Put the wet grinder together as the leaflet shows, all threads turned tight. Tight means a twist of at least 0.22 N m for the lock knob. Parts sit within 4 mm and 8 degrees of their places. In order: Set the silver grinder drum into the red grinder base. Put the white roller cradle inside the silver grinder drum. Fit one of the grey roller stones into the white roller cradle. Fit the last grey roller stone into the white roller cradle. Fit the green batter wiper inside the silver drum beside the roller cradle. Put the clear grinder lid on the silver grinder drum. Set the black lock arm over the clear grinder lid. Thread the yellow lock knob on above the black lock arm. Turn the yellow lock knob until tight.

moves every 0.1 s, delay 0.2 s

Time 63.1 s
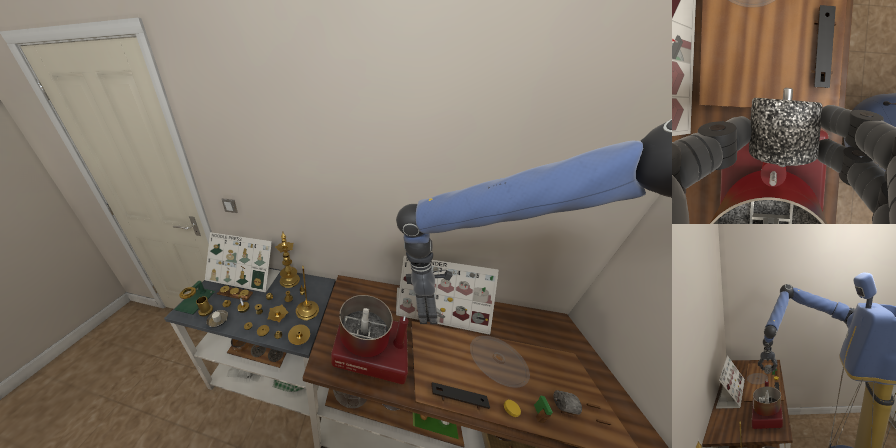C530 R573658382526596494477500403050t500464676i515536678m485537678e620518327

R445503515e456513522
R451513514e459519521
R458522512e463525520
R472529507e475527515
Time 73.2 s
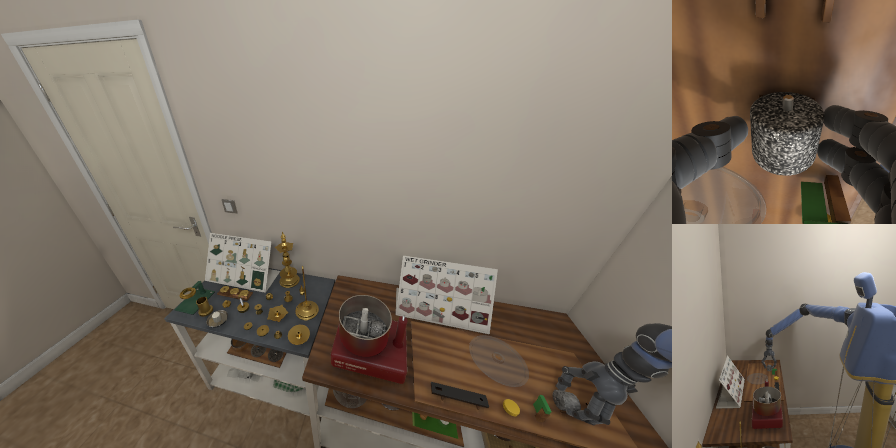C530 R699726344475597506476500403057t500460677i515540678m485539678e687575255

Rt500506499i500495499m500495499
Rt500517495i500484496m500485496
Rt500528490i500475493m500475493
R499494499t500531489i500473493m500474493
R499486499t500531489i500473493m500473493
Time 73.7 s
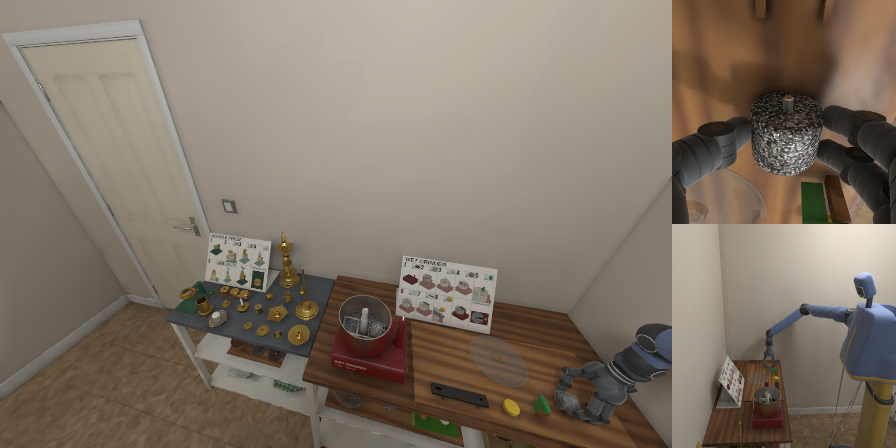C530 R699726344475597506476500403051t500464676i515538678m485537678e687575255

R497475500
R494466501m500474493
R486460503
R477458506
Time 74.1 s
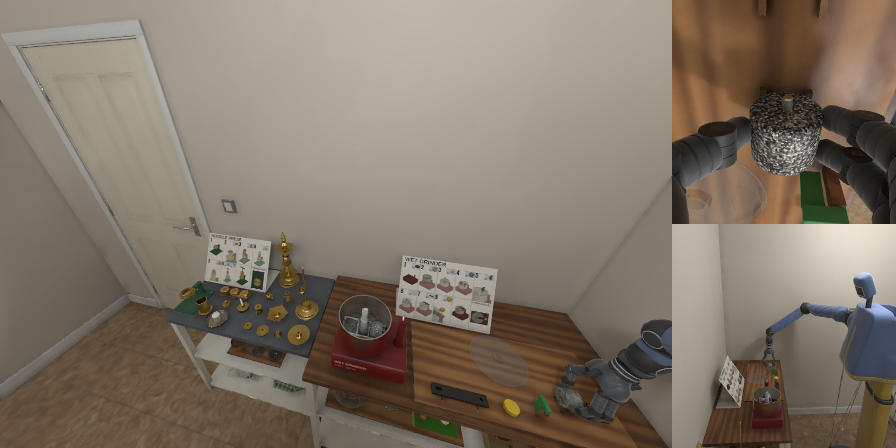C530 R698722344476597506476500403050t500464676i515537678m485536678e688573253

R467459510
R460462512e500484502
R455466513e499486505
R453470514e498490508
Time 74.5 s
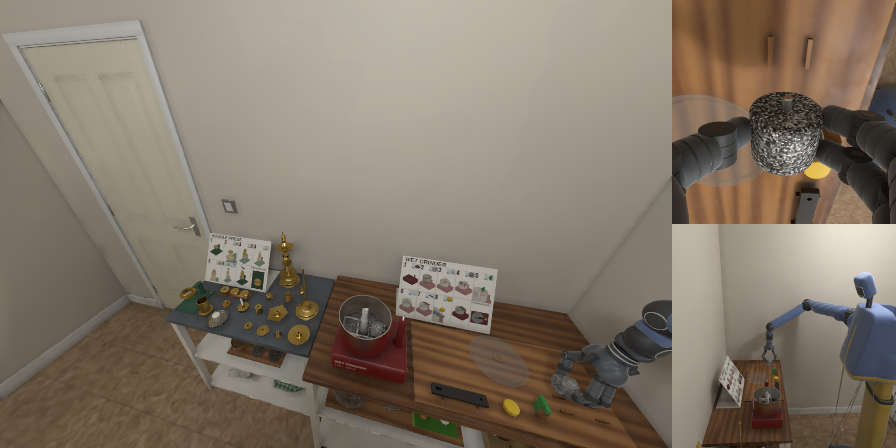C530 R688704348476597507476501403050t500464676i515537678m485536678e690565248

R451473514e497493510
R450474514e497493512
R449477514e495494515
R449478515
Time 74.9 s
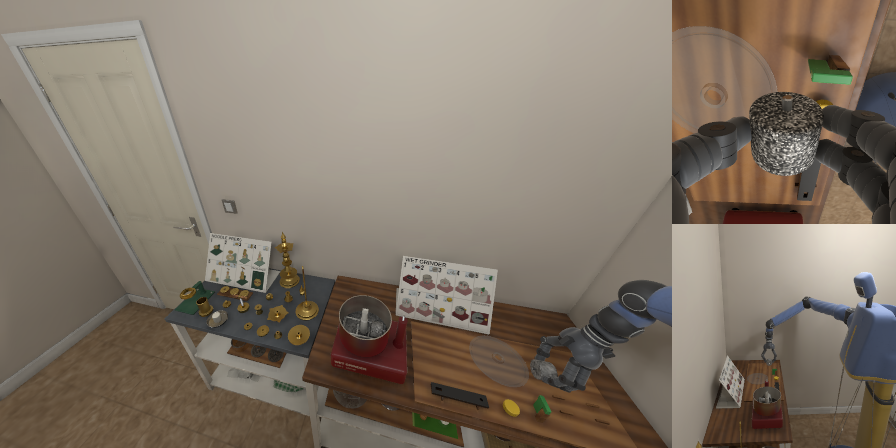C530 R671694352476597506476500403050t500464676i515537678m485536678e690559249

R448478515
R448480514
R448481515
R448481515
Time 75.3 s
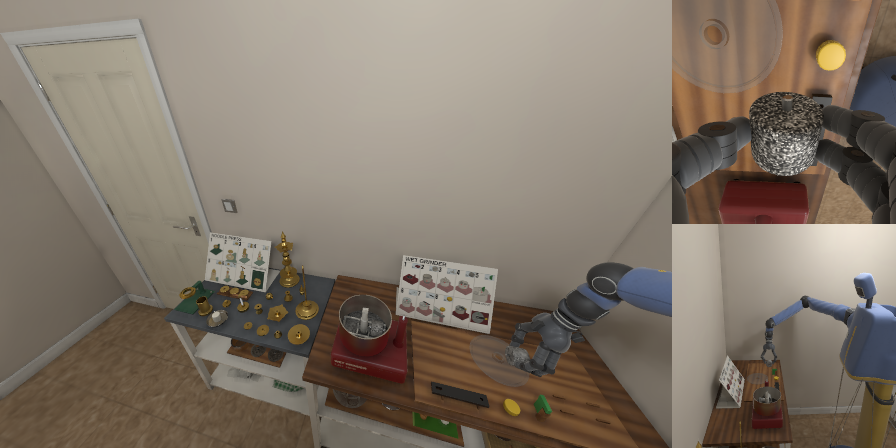C530 R648684359476597506476500403050t500464676i515537678m485536678e688556255

R448481515500501500500e490493526
R448481515e488494528
R447481515e487494529
R448481515e486497529
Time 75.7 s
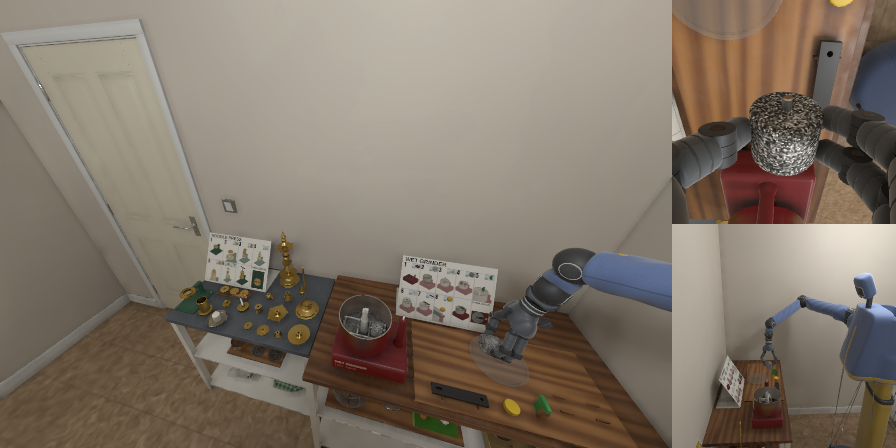C530 R626678365476597506475500403050t500464676i515537678m485536678e684554264

R448481515e485495530
R448481515e483495531
R448480515e482495531
R448481514e482497530
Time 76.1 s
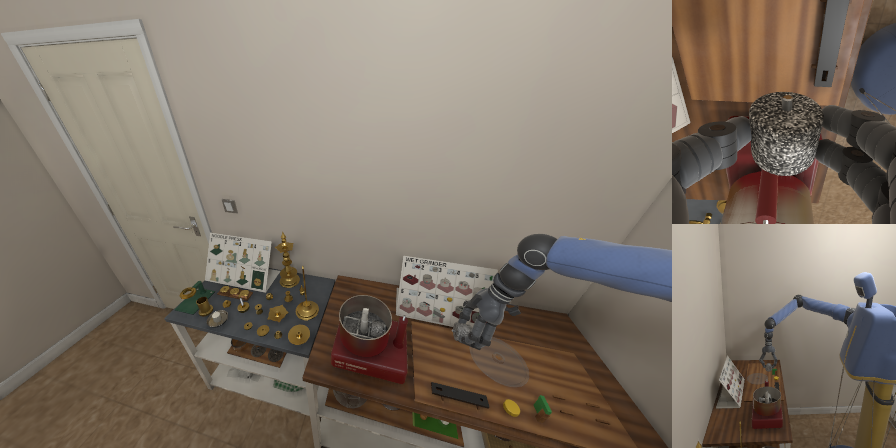C530 R605671372476597506475500403050t500464676i515537678m485536678e679552276

R448480515e480495531
R448482515e478495532
R448482515e475495533
R448481515e473494533
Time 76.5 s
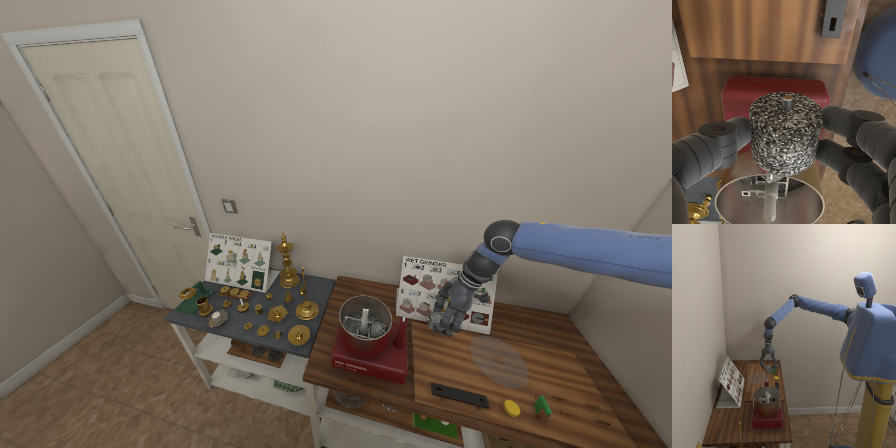C530 R584664378476597506475500403050t500464676i515537678m485536678e670549290

R447482514e471494533
R447483515
R447484516
R447487516
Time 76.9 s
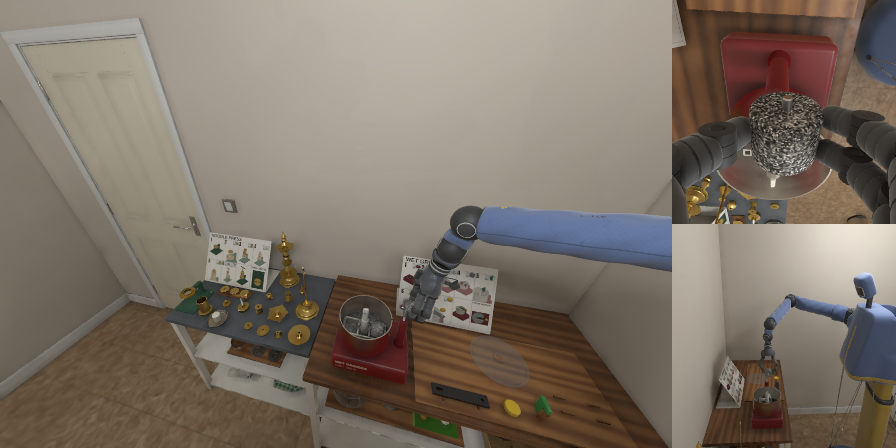C530 R562657384476597506475500403050t500464676i515537678m485536678e659545304

R446490515e464498532
R446494515e461498532
R446500515
R447508514501501500500
